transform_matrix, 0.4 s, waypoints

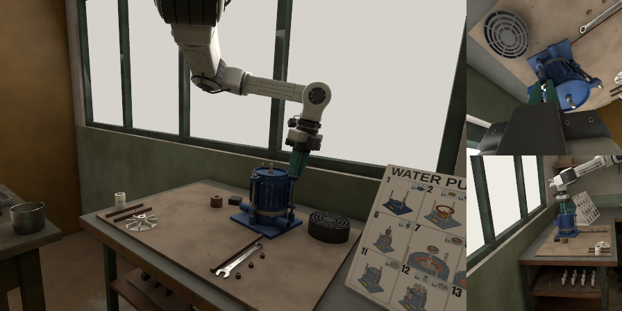R 709 63 186, -10 13 -99, -99 11 11, 12. Base. Camera 114 -444 378, 57 80 -20, 82 -58 4
matrix: -0.127 -0.987 -0.099 0.709 -0.984 0.113 0.134 0.063 -0.122 0.114 -0.986 0.186; gripper: 0.012
base: 0.000 0.000 0.000

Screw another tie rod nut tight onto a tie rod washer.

matrix: -0.136 -0.985 -0.104 0.709 -0.983 0.122 0.136 0.064 -0.121 0.121 -0.985 0.187; gripper: 0.027
